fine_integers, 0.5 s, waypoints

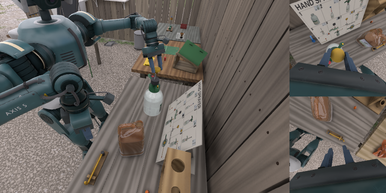R 360 -333 338, -1 0 -100, 64 -77 -1, 31. L 503 112 331, 31 -27 -91, -64 -77 1, 40. Base. Camera 594 -553 746, -16 72 -68, 97 25 3
36029,-33285,33824,-29471,-10691,119,3092,50304,11248,33132,27569,-9906,5862,4002,0,0,0

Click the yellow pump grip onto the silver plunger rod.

36059,-33333,33821,-29450,-10677,32,3092,50185,11343,32975,27637,-9918,5706,104,13,-2,2
